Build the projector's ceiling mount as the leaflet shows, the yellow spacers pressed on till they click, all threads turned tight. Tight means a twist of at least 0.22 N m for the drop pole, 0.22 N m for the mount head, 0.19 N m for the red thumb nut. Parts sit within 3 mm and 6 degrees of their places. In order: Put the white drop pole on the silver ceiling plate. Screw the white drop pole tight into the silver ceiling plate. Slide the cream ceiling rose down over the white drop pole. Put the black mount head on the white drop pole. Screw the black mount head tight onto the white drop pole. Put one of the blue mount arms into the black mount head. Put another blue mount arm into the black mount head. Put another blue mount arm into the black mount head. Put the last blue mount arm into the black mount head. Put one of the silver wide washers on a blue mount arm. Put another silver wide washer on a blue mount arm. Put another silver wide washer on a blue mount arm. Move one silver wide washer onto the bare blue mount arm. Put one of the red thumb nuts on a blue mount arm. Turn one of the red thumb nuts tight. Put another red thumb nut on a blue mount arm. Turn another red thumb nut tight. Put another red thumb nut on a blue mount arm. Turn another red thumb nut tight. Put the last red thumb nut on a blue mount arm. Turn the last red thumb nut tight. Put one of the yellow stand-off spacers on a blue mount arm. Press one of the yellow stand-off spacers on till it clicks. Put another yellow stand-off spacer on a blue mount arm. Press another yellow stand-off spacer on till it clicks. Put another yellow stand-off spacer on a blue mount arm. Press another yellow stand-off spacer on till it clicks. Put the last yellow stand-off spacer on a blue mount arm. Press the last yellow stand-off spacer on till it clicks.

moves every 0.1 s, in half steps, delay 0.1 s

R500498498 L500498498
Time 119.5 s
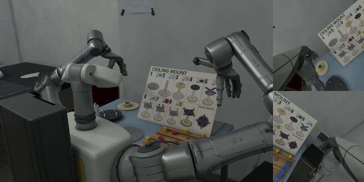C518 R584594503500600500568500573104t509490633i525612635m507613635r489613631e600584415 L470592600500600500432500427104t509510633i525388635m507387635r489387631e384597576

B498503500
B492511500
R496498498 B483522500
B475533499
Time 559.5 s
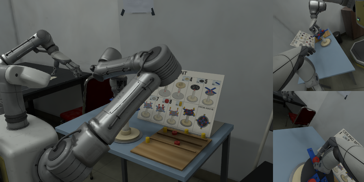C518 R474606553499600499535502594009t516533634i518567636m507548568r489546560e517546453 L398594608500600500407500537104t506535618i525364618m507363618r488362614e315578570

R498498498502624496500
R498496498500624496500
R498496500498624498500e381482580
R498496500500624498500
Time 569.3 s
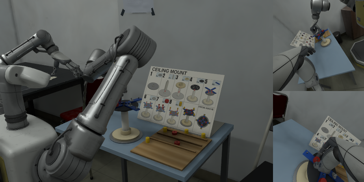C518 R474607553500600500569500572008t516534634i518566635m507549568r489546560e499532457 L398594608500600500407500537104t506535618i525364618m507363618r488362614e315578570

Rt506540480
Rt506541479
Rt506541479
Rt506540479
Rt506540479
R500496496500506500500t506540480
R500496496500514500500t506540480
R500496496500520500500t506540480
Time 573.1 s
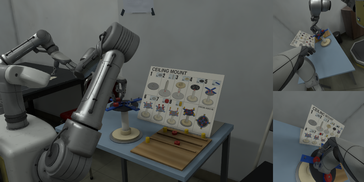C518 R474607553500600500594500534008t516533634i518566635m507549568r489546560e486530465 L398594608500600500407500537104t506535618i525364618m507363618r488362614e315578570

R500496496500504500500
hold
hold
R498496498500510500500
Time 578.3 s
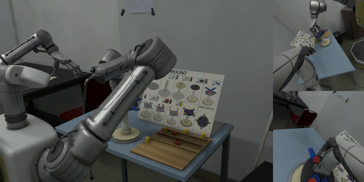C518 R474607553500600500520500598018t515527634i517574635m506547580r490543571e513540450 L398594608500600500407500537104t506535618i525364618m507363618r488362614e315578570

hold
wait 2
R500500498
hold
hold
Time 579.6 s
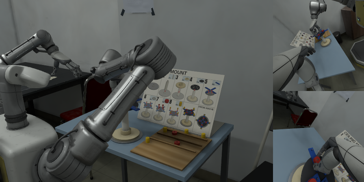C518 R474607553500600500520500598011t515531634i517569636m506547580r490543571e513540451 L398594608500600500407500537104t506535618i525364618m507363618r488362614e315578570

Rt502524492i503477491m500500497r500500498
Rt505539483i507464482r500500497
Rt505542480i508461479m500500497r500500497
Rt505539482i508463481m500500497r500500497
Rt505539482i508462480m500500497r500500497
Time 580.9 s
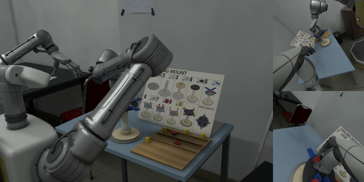C518 R474607553500600500536500593008t516533634i517567635m507548569r489545561e510538452 L398594608500600500407500537104t506535618i525364618m507363618r488362614e315578570

Rt505541480
Rt505541480
Rt505541480
Rt505541480
Rt505541480
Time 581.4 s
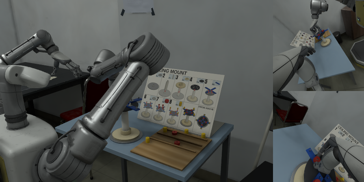C518 R474607553500600500541500591008t516534634i518567635m507549568r489547560e508537453 L398594608500600500407500537104t506535618i525364618m507363618r488362614e315578570

Rt505541480
Rt505541480
R500496498502502500500t505541480
R500496498500510500500t505541480
R500498498500518500500t505541480e479490510
R500498498500522500500t505541480
R500496498500520500500t505541479i507461478
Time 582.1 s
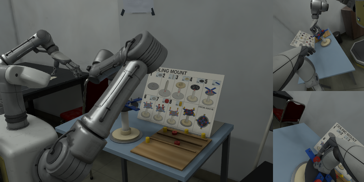C518 R474607553500600500550500587008t516534634i518566635m507549568r489547560e505535454 L398594608500600500407500537104t506535618i525364618m507363618r488362614e315578570

R500496498500514500500t505541480
Rt505541480
Rt505541480
Rt505541480i507462479
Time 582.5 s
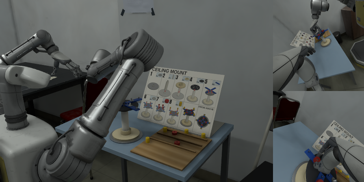C518 R474607553500600500555500584008t516534634i518566635m507549568r489547560e504535455 L398594608500600500407500537104t506535618i525364618m507363618r488362614e315578570

Rt505541480
Rt505541480
Rt505541479
Rt505541479
Rt505541479
Rt505541480
Rt505541480
Rt505541480
Rt505541479
Rt505541479
Rt505541479
Rt505541479
R500494498t502522492i503479492
Rt500499500i500499500
R500494496i500501500
R500494496
Rt500501500i500501500
Rt500500499
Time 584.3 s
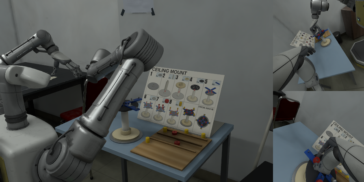C518 R474606553500600500555500584011t515531634i517568635m507549568r489547560e504535455 L398594608500600500407500537104t506535618i525364618m507363618r488362614e315578570

Rt499496500i500504500m500500501
Rt499494500i499507500m500500502r500498505
Rt499496500i499506500m500498508r501497507
Rt500499500i499502500m500498508r501497507
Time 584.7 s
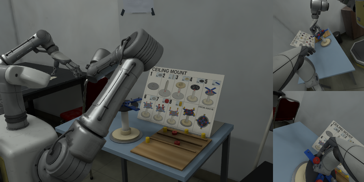C518 R474606553500600500555500583019t515526634i517574635m507548569r489545563e504535455 L398594608500600500407500537104t506535618i525364618m507363618r488362614e315578570

Rm500499508r500499506
Rm500499504r500500504
Rm500500502
Rm500501502
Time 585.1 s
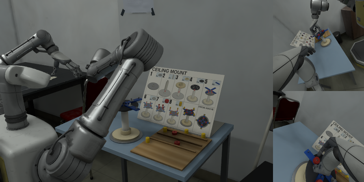C518 R474606553500600500555500583018t515526634i516575635m507546578r489543571e503535455 L398594608500600500407500537104t506535618i525364618m507363618r488362614e315578570

hold
R500500496
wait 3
R500500498t500502500i500497500
R500502496t501504500i500496500
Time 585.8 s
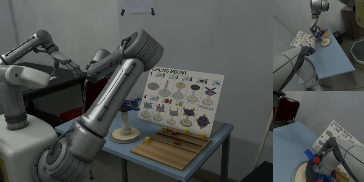C518 R474607553500600500555500583018t515526634i516575635m507547580r489543571e504535455 L398594608500600500407500537104t506535618i525364618m507363618r488362614e315578570

Ri500496500
Rt501503500i500496500
Rt500503500i500496500
Ri500496500
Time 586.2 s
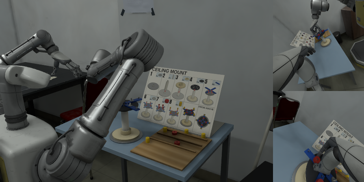C518 R474607553500600500555500583012t515531634i517570635m507547580r489543571e504535455 L398594608500600500407500537104t506535618i525364618m507363618r488362614e315578570

Rt500503500i500495500
Rt500507498i501492497
Rt502524492i504475490m500500497r500500498
Rt505539482i508462480r500500497
Rt506543478i509459476m500500496r500500497
Rt506543478i509459476m500500497r500500497
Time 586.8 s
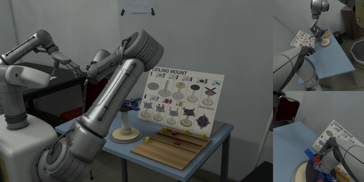C518 R474607553500600500555500583007t516534633i517566635m507547577r489544568e504535455 L398594608500600500407500537104t506535618i525364618m507363618r488362614e315578570

Rt505543478m500500497r500500497
Rt505542478i509458476m500500497r500500497
R498496498500508500500t505542478m500500497r500501497
R498496498500518500500t505542478m500500497r500501497
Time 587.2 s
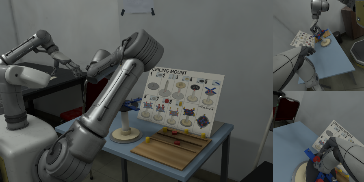C518 R474607553500600500555500583007t516534633i517567635m507548573r489544565e504535455 L398594608500600500407500537104t506535618i525364618m507363618r488362614e315578570

R500496498500524500500t505542479m500500497r500501497
R500496498500528500500t505542478m500500497
R498498498500528500500t505542478m500500497r500501498
R498498498500524500500t505543478m500501498
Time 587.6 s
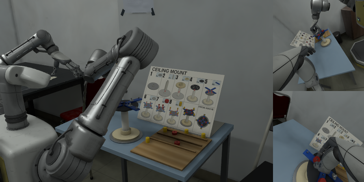C518 R474607553500600500569500573007t516534634i518566635m507548569r489545561e500533457 L398594608500600500407500537104t506535618i525364618m507363618r488362614e315578570

Rt505542478r500502499
R498496498500508498500t506543478
Rt506543478
Rt506543478
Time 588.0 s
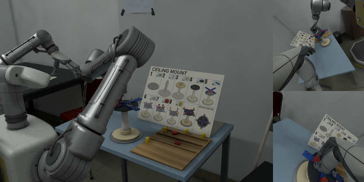C518 R474607553500600500574500567008t516534634i518566635m507549568r489547560e497532459 L398594608500600500407500537104t506535618i525364618m507363618r488362614e315578570

Rt506543478
Rt506543478
Rt506543478
Rt506543478
Rt506543478
R498498498502512500500t506543478e485494509
R498498498502520500500t506543478
R498496498500524500500t506543478
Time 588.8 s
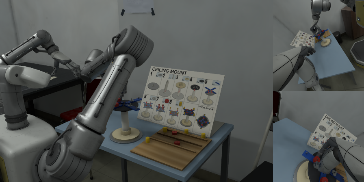C518 R474607553500600500578500563008t516534634i518566635m507549568r489547560e495531460 L398594608500600500407500537104t506535618i525364618m507363618r488362614e315578570

R498496498500524500500t506543478
R498498498500518500500t506543478
Rt506543478
Rt506543478
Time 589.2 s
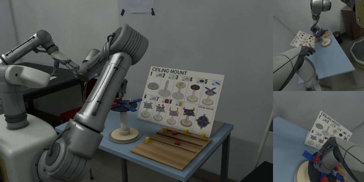C518 R474607553500600500583500555008t516534634i518566635m507549568r489547560e493531461 L398594608500600500407500537104t506535618i525364618m507363618r488362614e315578570

Rt506543478
Rt506543478
Rt506543478
Rt506543478
Rt507543478
Rt505534485i505467484
R500496496t501512496i501488496
R500494496t500499500i500501500
hold
Ri500501500
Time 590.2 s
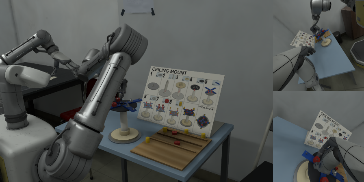C518 R474607553500600500584500555010t516532634i518567635m507549568r489547560e492531461 L398594608500600500407500537104t506535618i525364618m507363618r488362614e315578570

Rt500500499
Rt500498500i500502500
Rt499494500i499506500m500499504r500498503
Ri498507499m500499506r500497507
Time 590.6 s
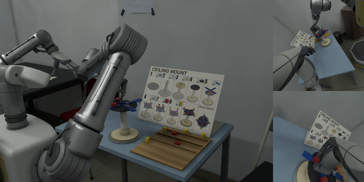C518 R474607553500600500584500554014t515530634i518571636m507548568r489547560e492531461 L398594608500600500407500537104t506535618i525364618m507363618r488362614e315578570

Rt500497501i499503500m500500506r500497507
Ri499500500m500500506r500499506
Rt500501500m500499506r500500504
Rm500500502r500500503
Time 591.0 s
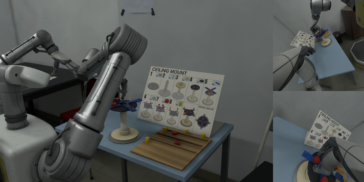C518 R474607553500600500584500554019t514526634i517575635m507547577r489544569e492531461 L398594608500600500407500537104t506535618i525364618m507363618r488362614e315578570

R502496496t500499500i500501500m499500502
R507482495500498500500r500500501
R515468489500494500500m500500502
R536464475500482500500
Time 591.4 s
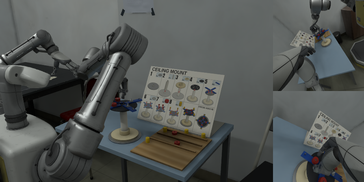C518 R474605553500600500584500555020t514526634i517576635m506547579r489544571e492530461 L398594608500600500407500537104t506535618i525364618m507363618r488362614e315578570

R564468459500470500500e566504430
R591476446500452502500e595520402
R604484437500438502500e613540383
R610504433500426500500e617564378
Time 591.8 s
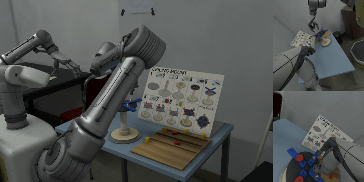C518 R489599545500600500566500575020t514525634i517576635m507547580r489544571e505531446 L398594608500600500407500537104t506535618i525364618m507363618r488362614e315578570

R608522435500418500500e607580383
R604544439500412500500e591590398
R597560442500410502500e575592418
R591576446500410502500e563594443
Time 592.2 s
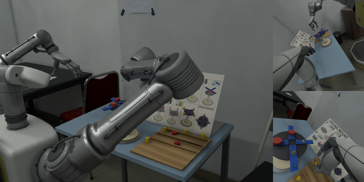C518 R510605532501600500513500599020t514525634i517576635m507547580r489544571e527546422 L398594608500600500407500537104t506535618i525364618m507363618r488362614e315578570

R587584449500414500500
R580590453500418500500
R574592456500426502500
R564586461500438502500
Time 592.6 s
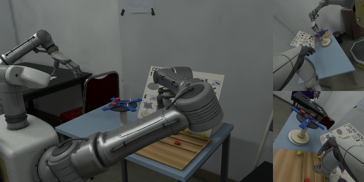C518 R528623522500600500455500589020t514525634i517576635m507547580r489544571e538565413 L398594608500600500407500537104t506535618i525364618m507363618r488362614e315578570

R553578467500452500500e521556518
R536562477498470498500
R519544486498484500500
R507522493
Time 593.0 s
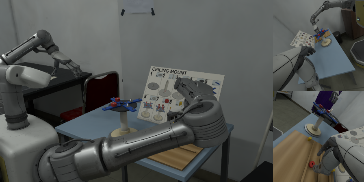C518 R538638516500600500431500572020t514525634i517576635m507547580r489544571e543578414 L398594608500600500407500537104t506535618i525364618m507363618r488362614e315578570

R502506496
R500498498500500498500
hold
hold
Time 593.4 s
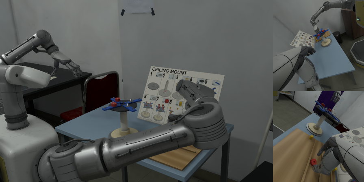C518 R539640516500600500430500571020t514525634i517576635m507547580r489544571e544580415 L398594608500600500407500537104t506535618i525364618m507363618r488362614e315578570

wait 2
R500516500
R500530502
R500534500
R500524500t500502500i499499500
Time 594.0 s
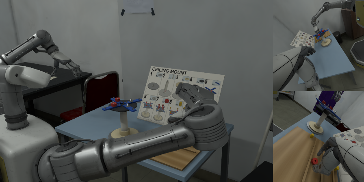C518 R539644516500600500430500571020t514525634i517576635m507547580r489544571e544581415 L398594608500600500407500537104t506535618i525364618m507363618r488362614e315578570

R498514498t501506500i500495500
Ri500495500
Rt501505500i500495500
Rt501504500i500494500
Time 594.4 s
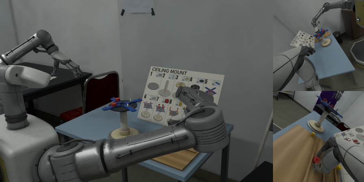C518 R539646516500600500430500571014t515531634i516574636m507547580r489544571e544583416 L398594608500600500407500537104t506535618i525364618m507363618r488362614e315578570

Rt501504500i501493500
R502502496t501504500i501492499
Rt501504500i501491499
R502502496t500503499i501492498
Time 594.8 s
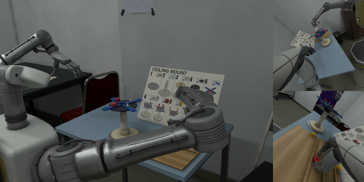C518 R539646516500600500430500571009t516534635i516572636m507547580r489544571e544583416 L398594608500600500407500537104t506535618i525364618m507363618r488362614e315578570

Rt501508497i502487496m500500498r500500498
Rt501513496i502483495m500500496r500500497
Rt501515495r500500497
Rt501514495i502484495m500500497r500500497
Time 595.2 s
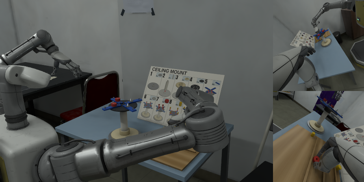C518 R539646516500600500430500571008t516535634i516569636m507547577r489544569e544583415 L398594608500600500407500537104t506535618i525364618m507363618r488362614e315578570

Rt501514495m500500497r500500497
Rt501513496m500500497r500500497
R500498498t501513496m500500497r500501497
R500482498500498500500t501513496m500500497r500501497
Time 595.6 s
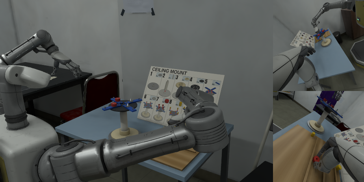C518 R539646516500600500430500571007t516535634i516569636m507547574r489544565e544583415 L398594608500600500407500537104t506535618i525364618m507363618r488362614e315578570

R496460500500496500500t501511497i502487496m500500497r500501497
R480434504500486500500t500507499i501491498m500500497e492474517
R461416511500474500500t500506499i501493499m500501498r500501499e491470535
R446402517500460500500t500508498i501492498e487470551
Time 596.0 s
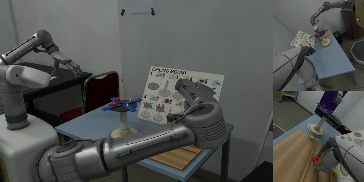C518 R536637517500600500425500566008t516534634i516569636m507548570r489545561e544580416 L398594608500600500407500537104t506535618i525364618m507363618r488362614e315578570

R438396521500448500500t501510497i502491497e486474569
R432396522500440500500t501511497i502489497m500500499e481472583
R426400524500436500500t501512497i502488497r500501499e474470592
R417406527500434500500t501514496i502486496e467472601
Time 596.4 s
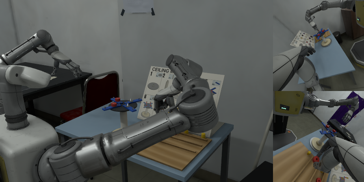C518 R523616522500600501406500534008t516534634i517569636m507548569r489546561e541574428 L398594608500600500407500537104t506535618i525364618m507363618r488362614e315578570

R411414530500434502500t501515495i502485495e458474607
R401432533500436502500t501515495e452476608
R395452535500440500500t501515496e447482604
R399476533500452500500t501514496i502485496e450488590
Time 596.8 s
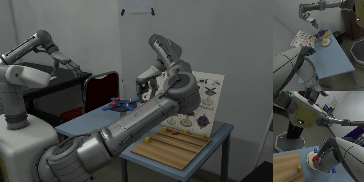C518 R504600529499600501401500489008t516535634i516569635m507548568r489547560e533567448 L398594608500600500407500537104t506535618i525364618m507363618r488362614e315578570

R409492530500464502500t501514496
R434508520500478502500t501515496
R459516510500488500500t501515495
R482512502t501513496i502486496
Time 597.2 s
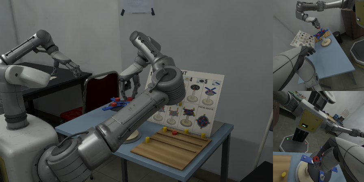C518 R488600535499600501406499466008t516535634i516569636m507548568r489547560e525566463 L398594608500600500407500537104t506535618i525364618m507363618r488362614e315578570

Rt501509498i502491498
Rt500506498i501493498
Rt500506498m500500501r500499501
Rm500500502
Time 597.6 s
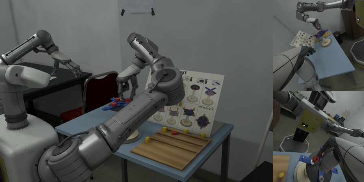C518 R486601535499600501406500465009t516534634i516569636m507548568r489547560e524567464 L398594608500600500407500537104t506535618i525364618m507363618r488362614e315578570

Rt501507498r500499502
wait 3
R498500496
R498504498
R498506498
